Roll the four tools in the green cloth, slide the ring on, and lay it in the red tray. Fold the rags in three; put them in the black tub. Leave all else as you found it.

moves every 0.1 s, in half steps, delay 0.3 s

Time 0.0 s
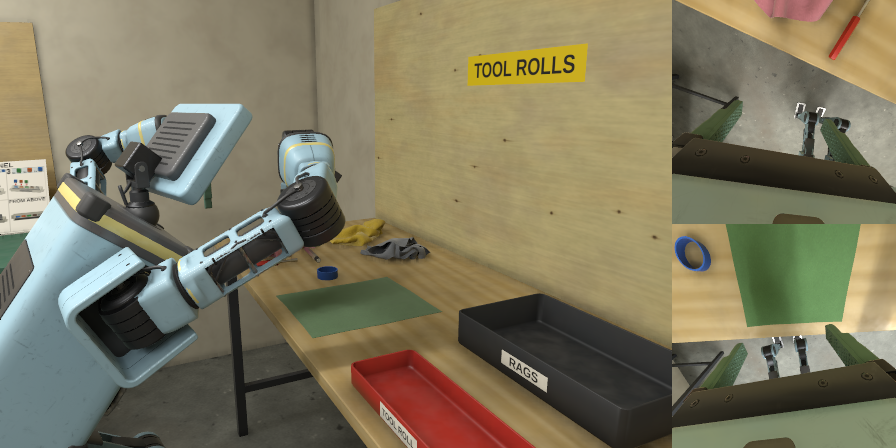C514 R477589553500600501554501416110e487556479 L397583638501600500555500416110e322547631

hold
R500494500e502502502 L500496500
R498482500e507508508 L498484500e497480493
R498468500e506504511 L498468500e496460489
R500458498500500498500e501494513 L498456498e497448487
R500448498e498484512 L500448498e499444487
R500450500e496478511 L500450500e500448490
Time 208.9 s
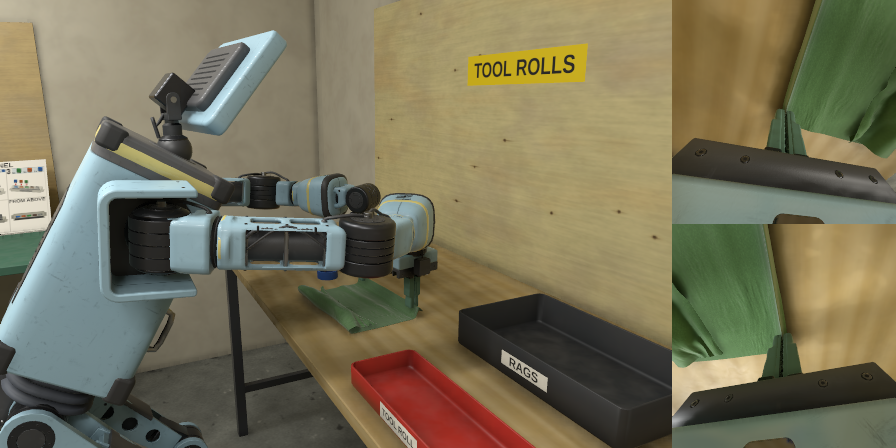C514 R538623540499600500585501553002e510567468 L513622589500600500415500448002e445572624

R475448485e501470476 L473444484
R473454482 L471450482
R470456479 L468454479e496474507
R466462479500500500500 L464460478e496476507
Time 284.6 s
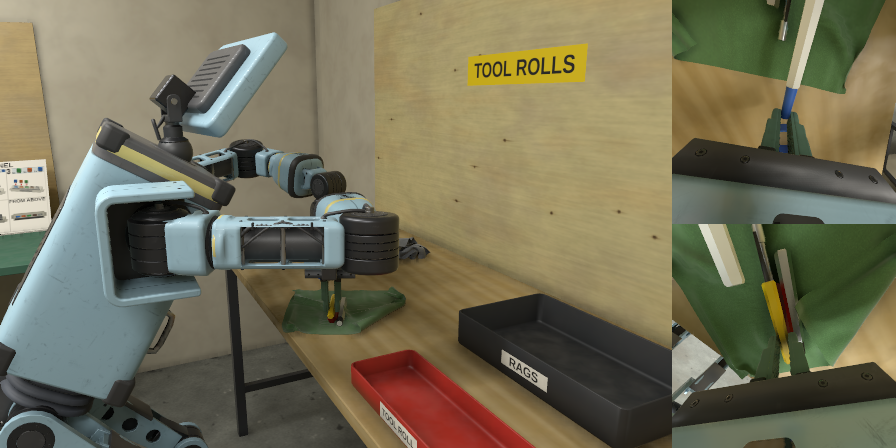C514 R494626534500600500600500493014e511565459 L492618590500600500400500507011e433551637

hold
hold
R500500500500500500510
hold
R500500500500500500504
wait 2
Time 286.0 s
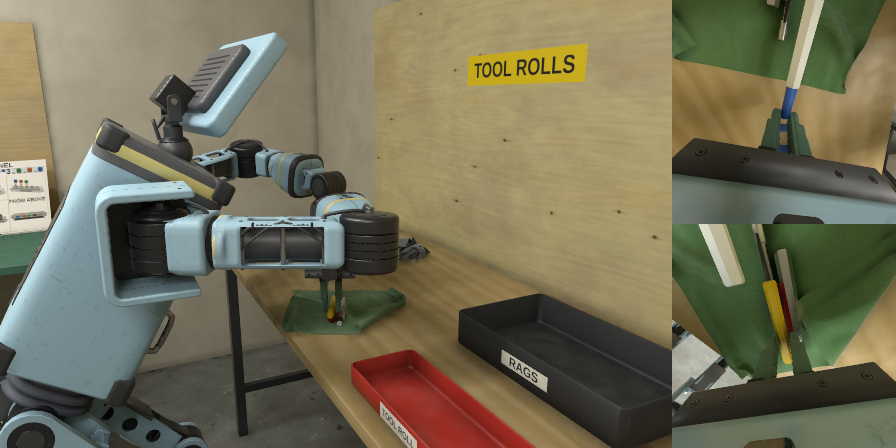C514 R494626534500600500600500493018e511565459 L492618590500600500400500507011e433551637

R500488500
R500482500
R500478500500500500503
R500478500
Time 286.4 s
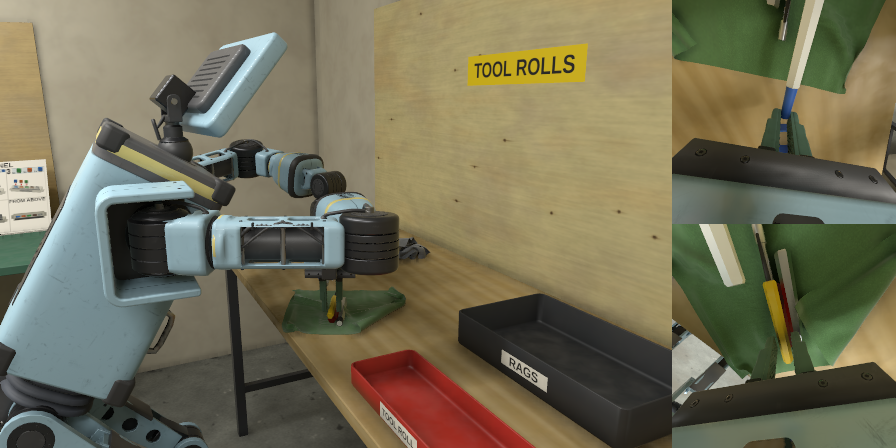C514 R494625534500600500600500493021e511564458 L492618590500600500400500507011e433551637

R500482500
R502486500500502500500
R505490503500506500500
R511492504500516500500
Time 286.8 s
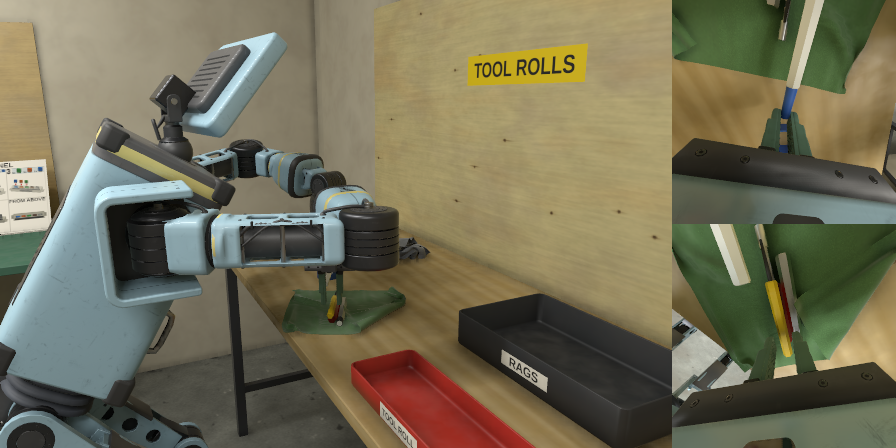C514 R493621534500600500600500493024e511562458 L492618590500600500400500507011e433551637

R515494505500522502500
R521494508500530502503
R522494511500536500500
R524494511500538500500
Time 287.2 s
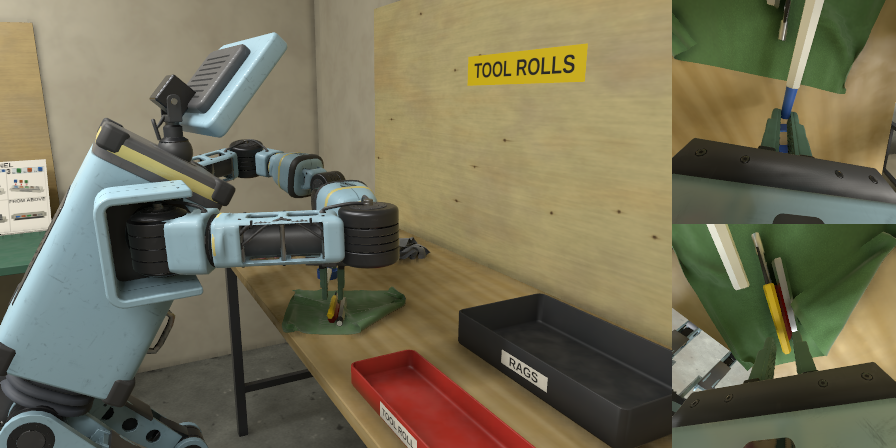C514 R495618534500600500599500485024e511561459 L492618590500600500400500507011e433551637

R526496512500538500500e500494510
R524498511500536500500e500494510
R520498510500532500500e500496510
R518500510500530500500e500500510
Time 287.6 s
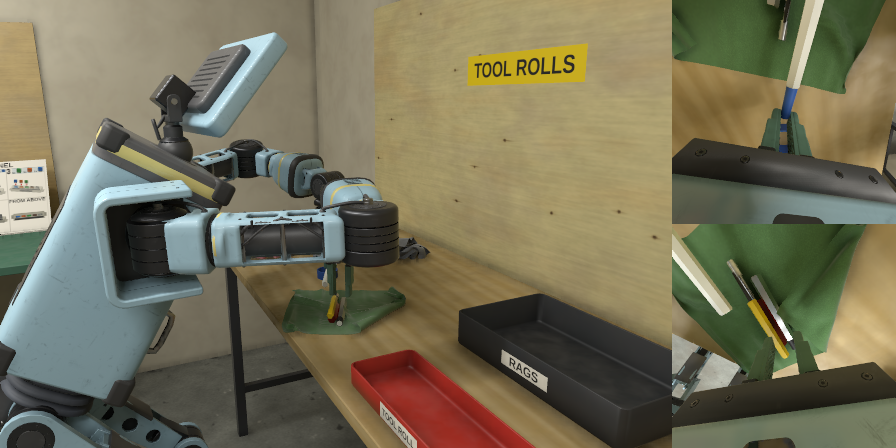C514 R500617536500600500591500459027e511561460 L492618590500600500400500507011e433551637

R516502511500528500500e500500510
R516504511500528500500e500502512
R516508511500528500500e500504512
R516510511500528500500e500506512
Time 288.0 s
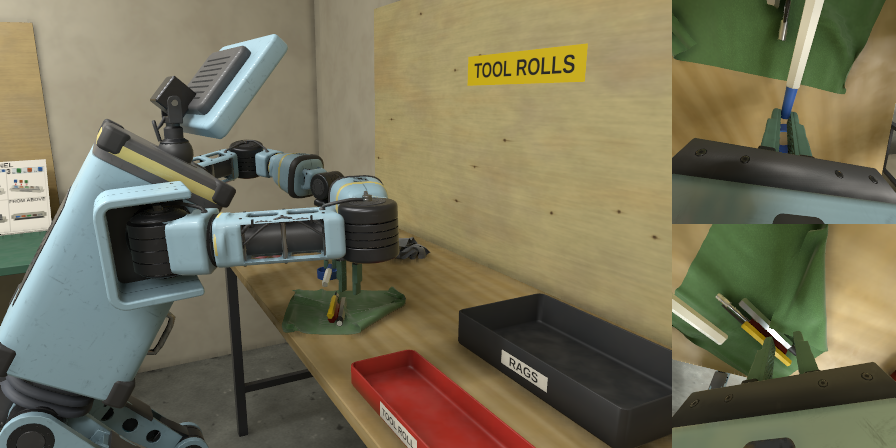C514 R505617539500600500579500439027e511560462 L492618590500600500400500507011e433551638

R516510513500528500503e500504512
R516510513500528500500e498502508
R514510511500526500500
R512508511502524500500
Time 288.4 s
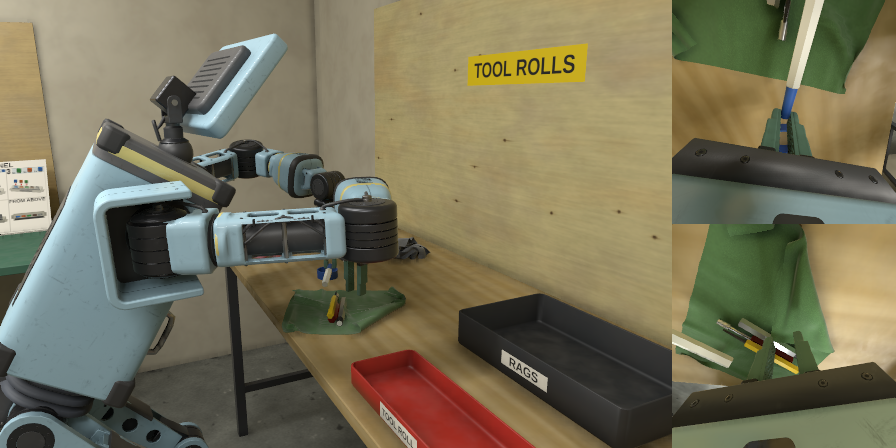C514 R508618541500600500564500423028e511561465 L492618590500600500400500507011e433551638

R509510508500522500500
R509504506500520500500
R505504503500516500500
hold
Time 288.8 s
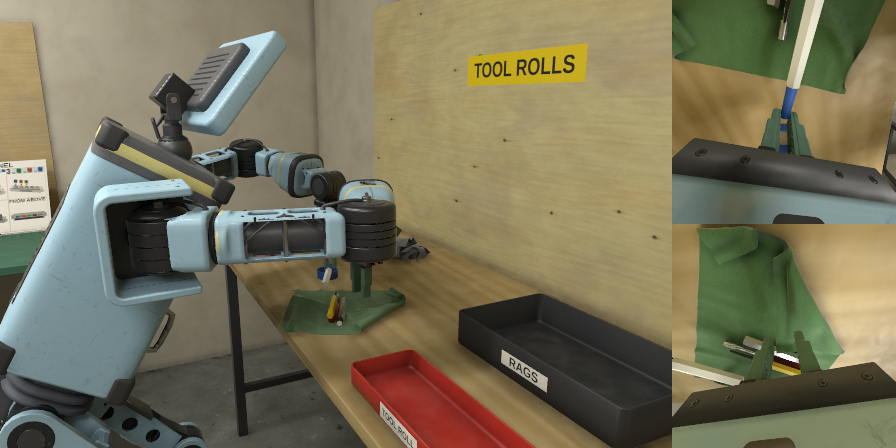C514 R511621544500600500546500411030e510562467 L492618590500600500400500507011e433551637

hold
hold
R498504500
R494510499
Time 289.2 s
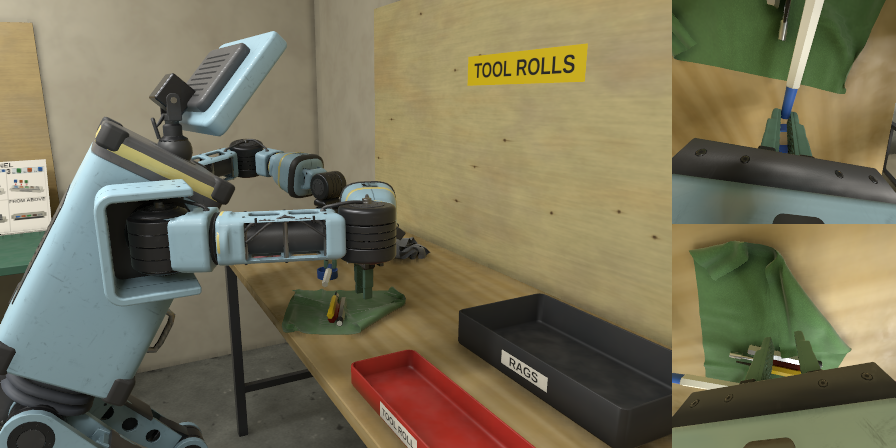C514 R512621544500600500540500408030e510563467 L492618590500600500400500507011e433550637

R490518498
R489522496
R491524496
R495524497
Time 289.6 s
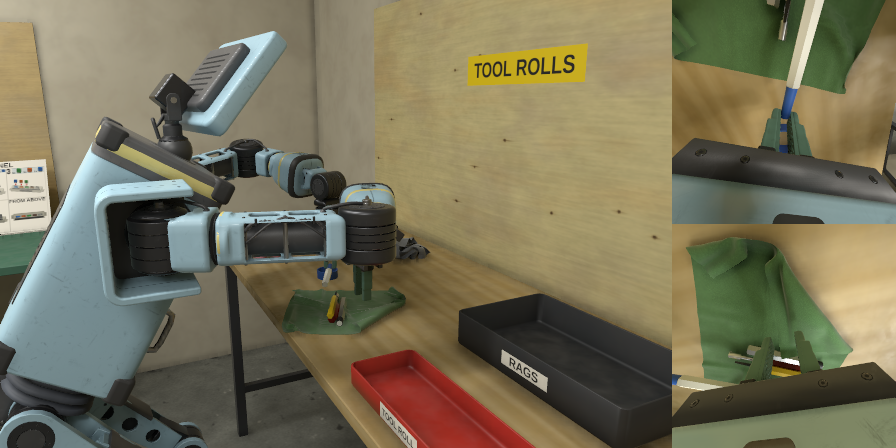C514 R511623544500600500540500408030e510564467 L492618590500600500400500507011e433550637

R496520499
R498516500
R498514500
R500510500
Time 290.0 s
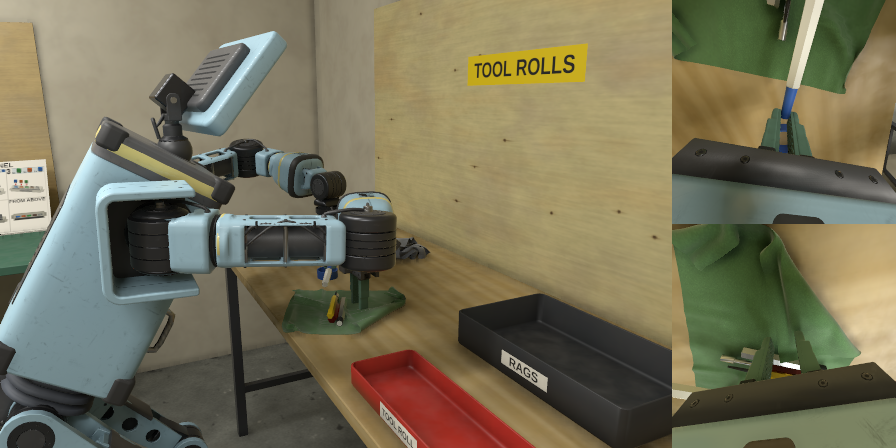C514 R509629544500600500540500408030e510567467 L492618590500600500400500507011e433550637

R500504500
hold
hold
hold
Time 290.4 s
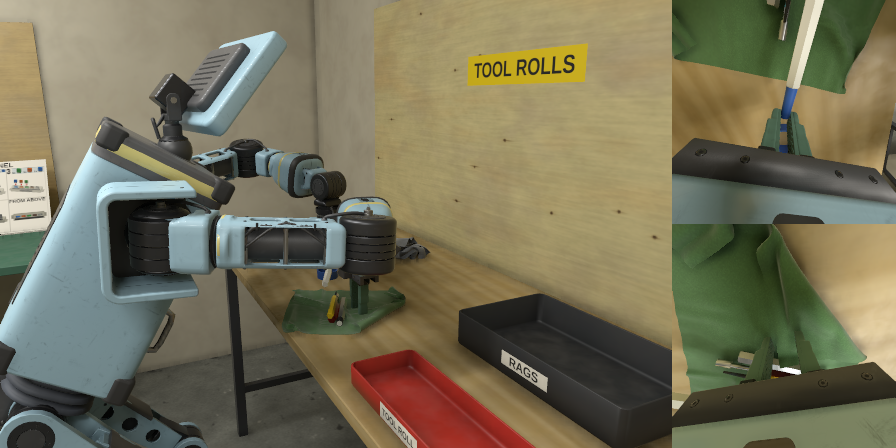C514 R509630544500600500540500408030e510568467 L492618590500600500400500507011e433550637

R500500500500502500493
hold
R500502500500500500500
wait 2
R500500500500500500492
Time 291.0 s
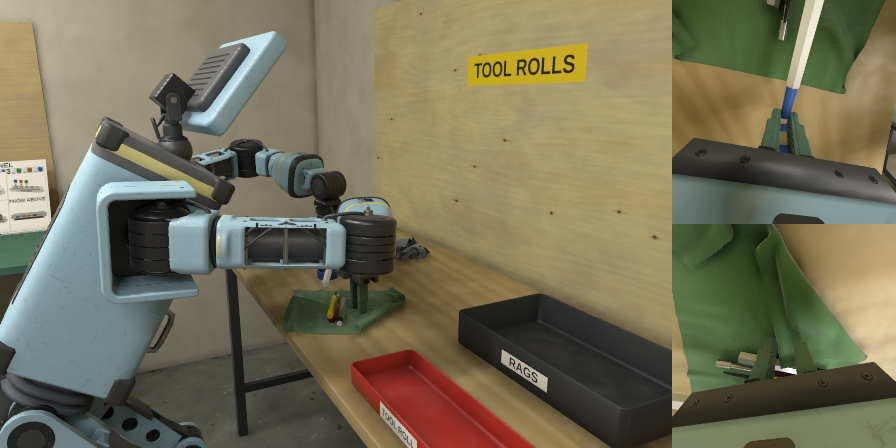C514 R509630544500600500539500408023e510568467 L492618590500600500400500507011e433550637

hold
R500500498
hold
hold
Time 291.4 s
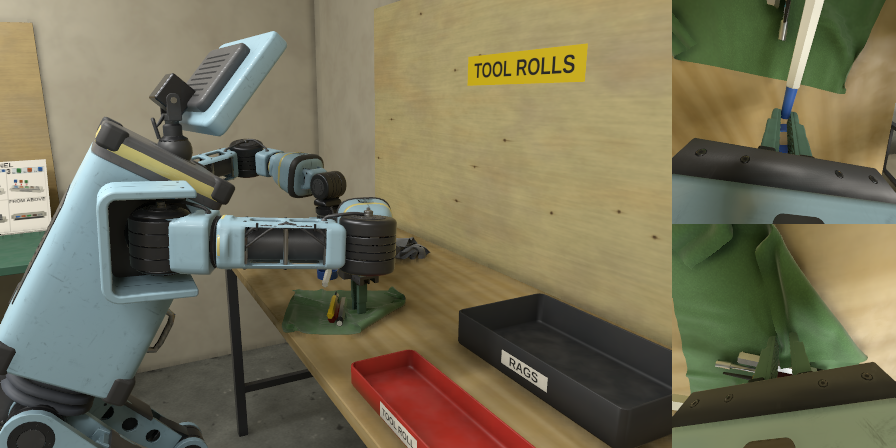C514 R509631543500600500540500408015e510568467 L492618590500600500400500507011e433550637

R500500500500500500495
hold
hold
hold
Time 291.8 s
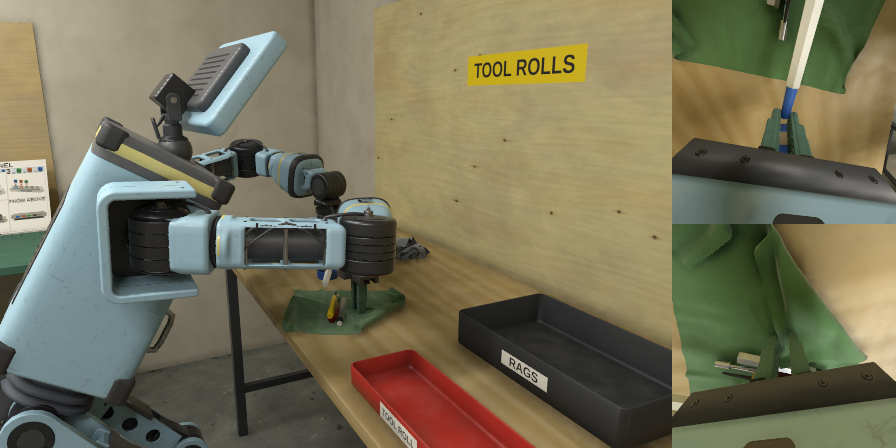C514 R509631543500600500540500408010e510568466 L492618590500600500400500507011e433550637

R500500500500500500497
hold
R500500498500500500504
hold
hold
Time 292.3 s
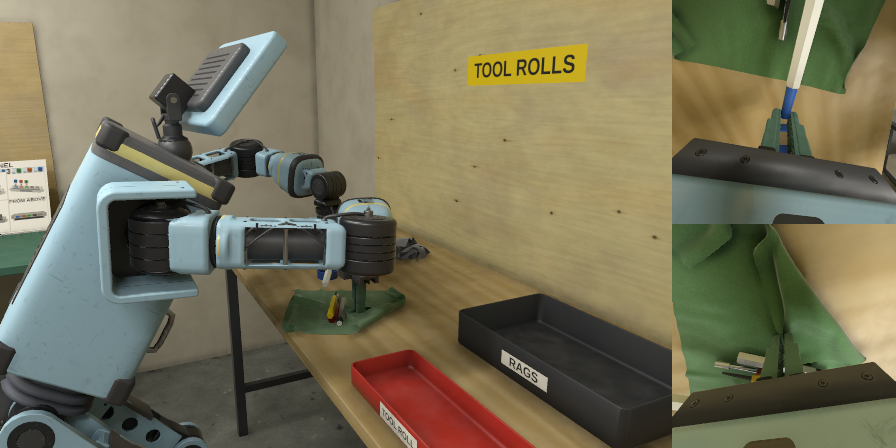C514 R509631543500600500540500408004e510568466 L492618590500600500400500507011e433550637

R500500500500500500495
hold
hold
hold
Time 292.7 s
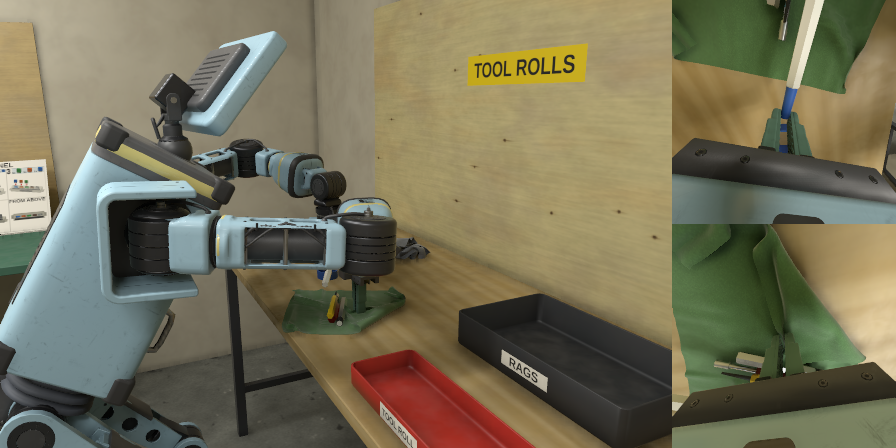C514 R509631543500600500540500408006e510568466 L492618590500600500400500507011e433550637

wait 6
R502496500
R502492500
R502490498e502488500
R503486496
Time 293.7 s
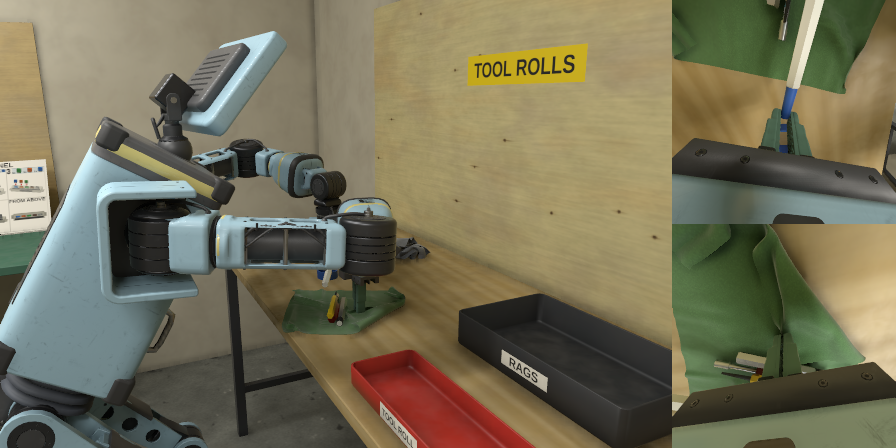C514 R509630543500600500540500408002e510568466 L492618590500600500400500507011e433550637

R507480495500498500500
R509474494500494500500
R508478491500492500500
R506482493500494500500
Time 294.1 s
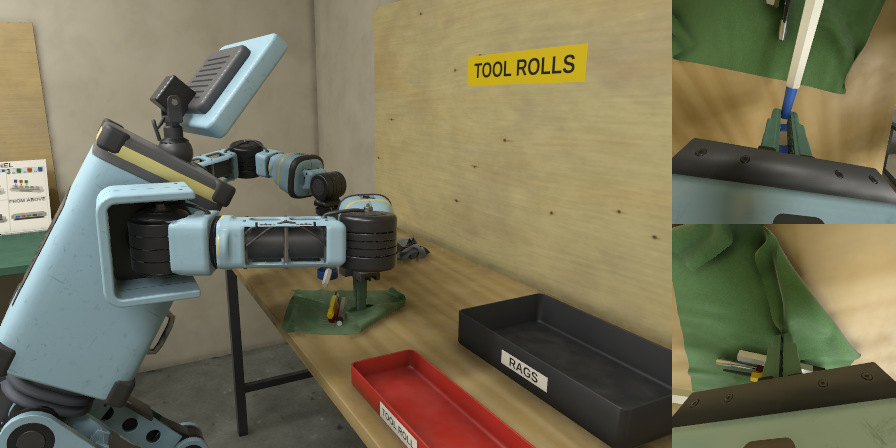C514 R510627542500600500540500408002e511565465 L492617590500600500400500507011e433551637

R505490497500496500500
R502496498
hold
hold
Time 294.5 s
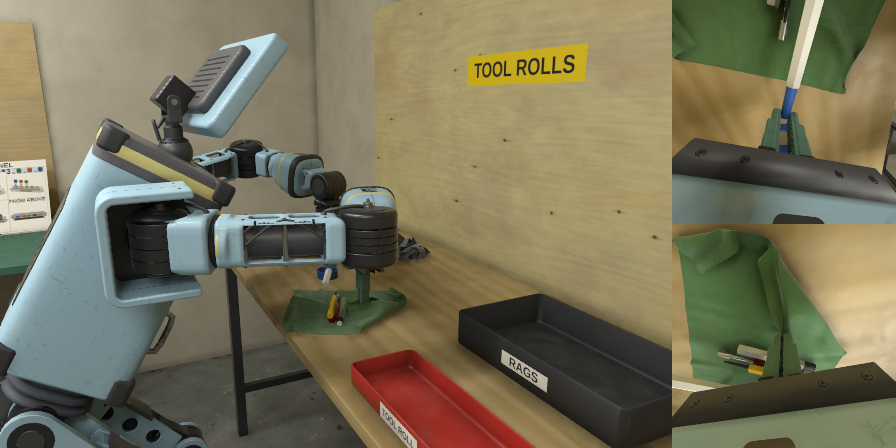C514 R512623541500600500544500410002e511564464 L492618590500600500400500507011e433551637

R505496497500492500500
R510490492500484500500
R517484485500476500500 L502500500
R520482482500472500500 L502500498
R523484480500470500500 L502500498
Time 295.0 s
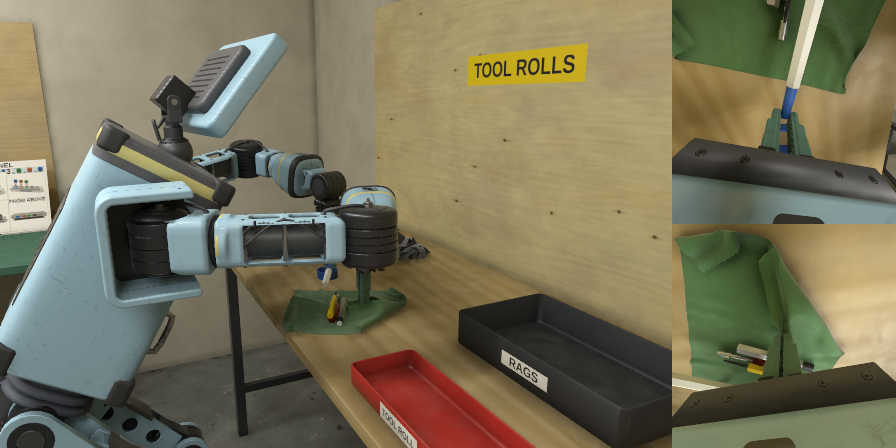C514 R512623541500600500548500412002e511563463 L492618590500600500400500507011e433551637

R525488479500470500500 L503500496
R525494479500468498500e500492482 L504500493
R525500479500468498500e499490484 L506500489
R527502477498466500500e499500484 L508500481
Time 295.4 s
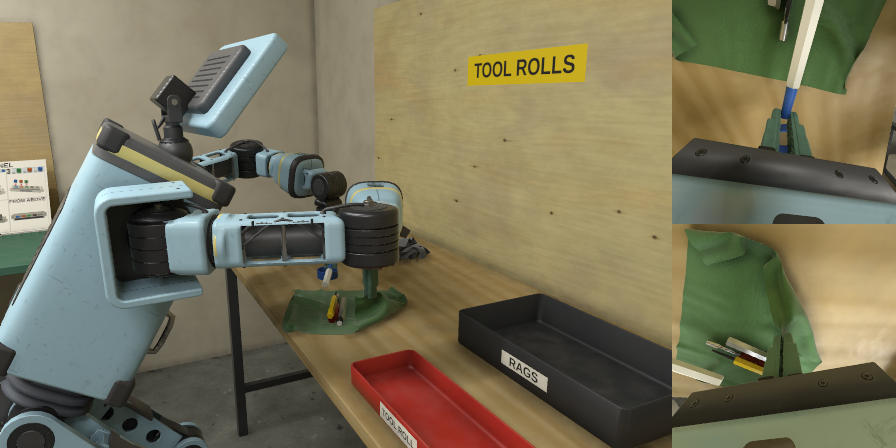C514 R517619536499600500565500424002e511562459 L493618590500600500400500507011e433551637

R530502476500466500500e499500484 L510502473
R527502477500466500500e499502484 L511502468
R525502479500466498500 L512502462
R521508480500468498500 L512504460
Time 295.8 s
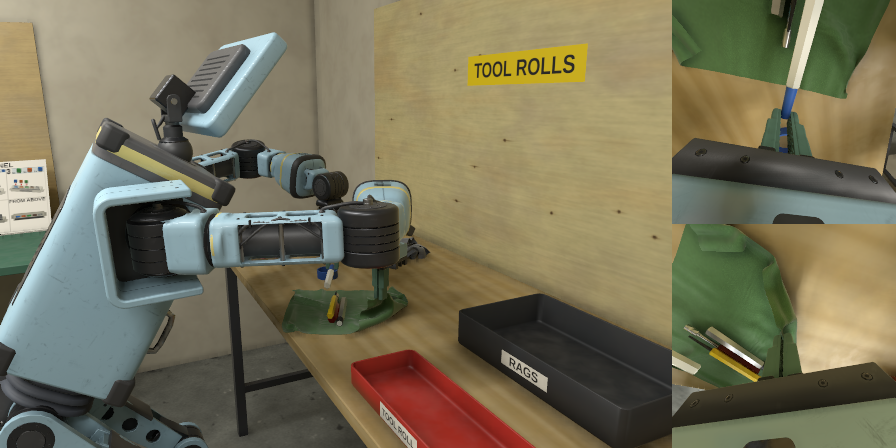C514 R522619532499600500582500442002e511561455 L494618587500600500400500507011e436551634

R520512482500470500500 L514502460
R520518484498468500500 L514502460
R518524483498468500500 L514502460
R517524485500472498500 L512504464e520500473
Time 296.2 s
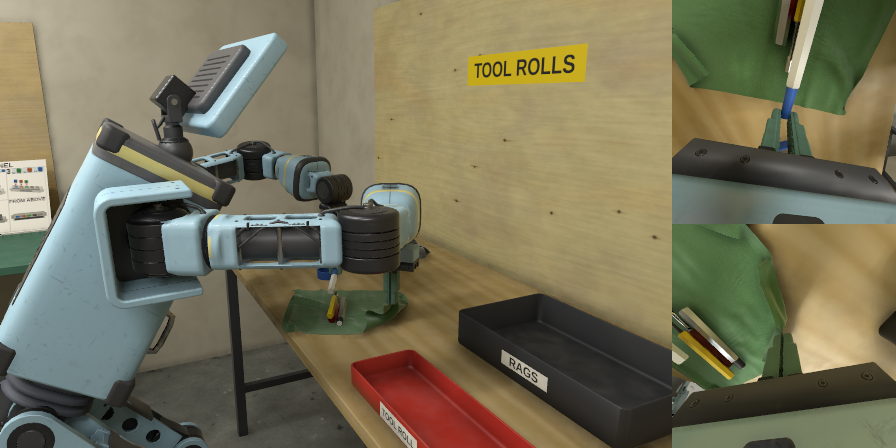C514 R527620527500600500593500464002e510562451 L497618578500600500400500507011e441552629

R515524487500476498500 L510504469e517496475
R510518490500480500500 L507504477
R505514495500488500500 L505504485
R502506498500494500500 L504504491
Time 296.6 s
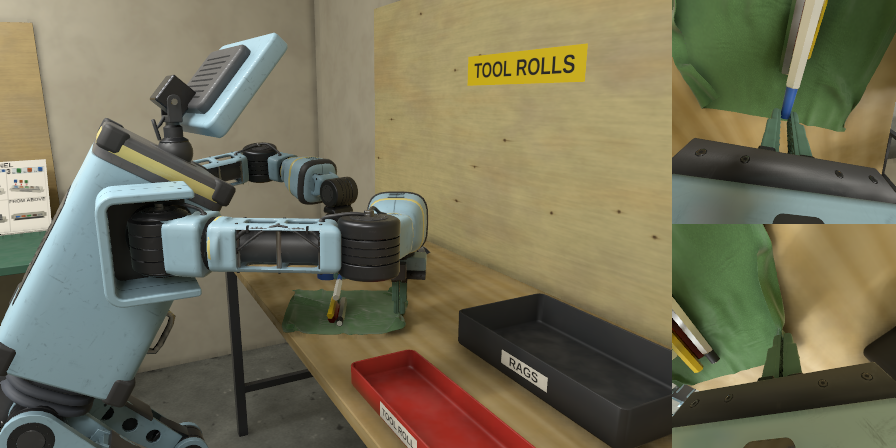C514 R532625523500600500599500488002e510565449 L500619570500600500400500507011e446552623

L501506494
L501508496
R500500500 L500508498
L500506498
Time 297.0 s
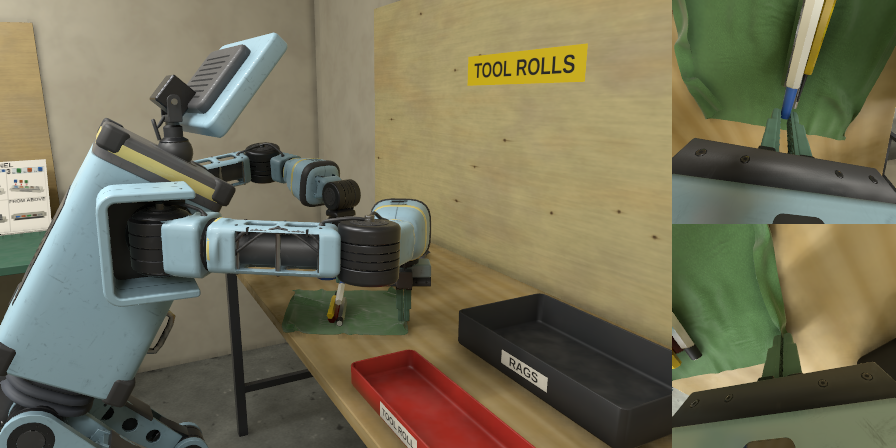C514 R532627522500600499600500494002e510566449 L500620567500600500400500507011e447552621

L500504498
hold
hold
hold
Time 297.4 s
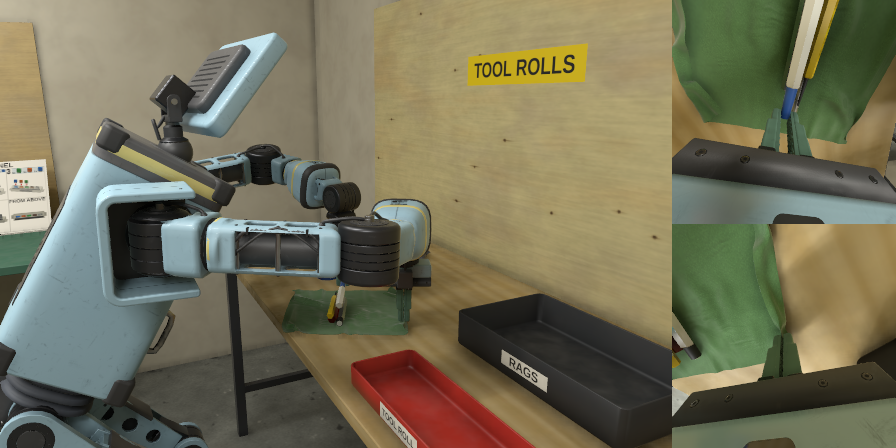C514 R532627522500600499600500494002e510566449 L501621567500600500400500507011e448553620

L500504500
L500510500
L500514502
L500512500
L500508500
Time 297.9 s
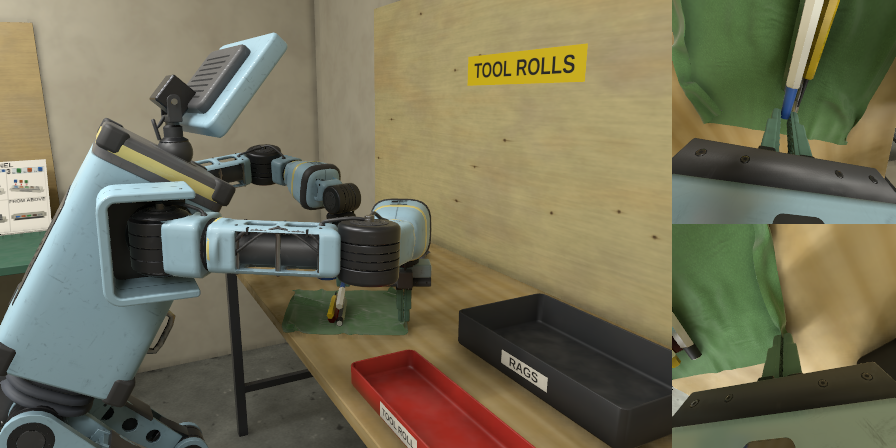C514 R532627522500600499600500494002e510566449 L501622567500600500400500507011e448554620

hold
hold
hold
hold
